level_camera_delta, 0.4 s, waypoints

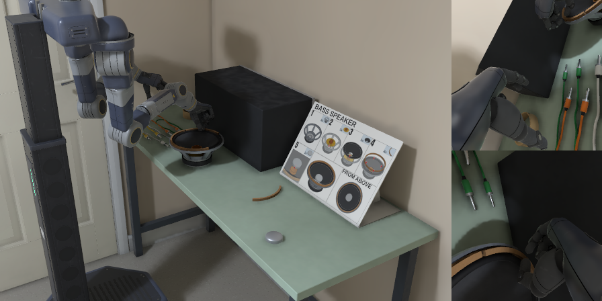R -85 835 1922, 39 91 -14, 34 0 94, 3, tips 17 33 106, 18 59 108, 7 44 71, -10 40 63, -22 39 57. L -289 777 2137, 36 91 22, -92 30 27, 94, tips 15 8 124, 24 -101 125, 6 -101 125, -10 -40 66, -22 -39 59. Base. Camera 930, 0 44 90, 100 0 0

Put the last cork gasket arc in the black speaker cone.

R499498501500500500499t500500500i500500500m499500503r500500503l501500503 L500500500500500500499t500500500m500499500r500500499l501500499 B500500500
